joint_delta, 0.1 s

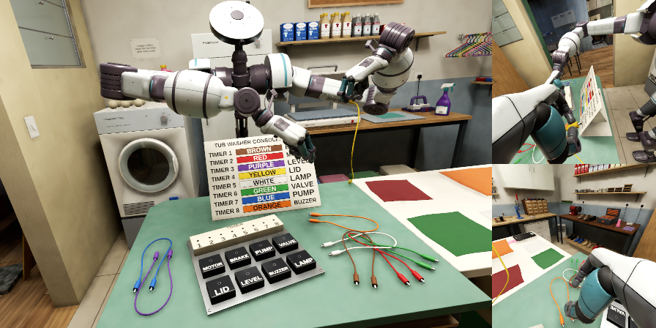R joints 117 33 -104 110 75 -35 69, 645 136 241, -24 44 -87, 88 47 -1, 19, tips 22 29 153, 23 83 154, 8 54 93. L joints 56 67 -7 114 116 -99 -18, 489 356 376, -24 -10 -96, -39 92 0, 0, tips 24 -43 133, 27 -70 136, 9 -56 78. Torso joints 508. Base. Camera 1442 -127 536, -93 8 -35, 11 99 -7

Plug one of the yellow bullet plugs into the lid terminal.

R492492500495486502509499t500501500i500501500m500500500 L604485461465513478598500t500493497i501507496m500500500 B500500500
